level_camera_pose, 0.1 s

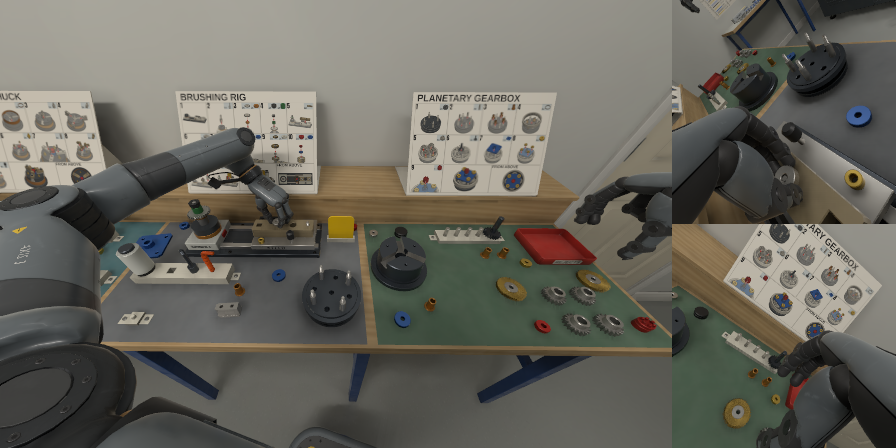R 445 255 263, 0 100 0, 9 0 100, 62, tips 17 7 124, 27 86 125, 6 86 125, -13 40 67. L -181 448 510, 1 100 1, -93 1 36, 18, tips 18 -29 123, 25 -64 125, 6 -65 125, -14 -43 57. Base. Head 15 42. Camera 1399, 0 67 74, 100 0 0
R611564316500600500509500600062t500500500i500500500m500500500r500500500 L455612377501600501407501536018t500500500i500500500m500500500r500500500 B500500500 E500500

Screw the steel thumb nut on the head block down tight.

R611564316500600500509500600063 L455612378501600500417501555003t503474491i499513496m500514494r500499499
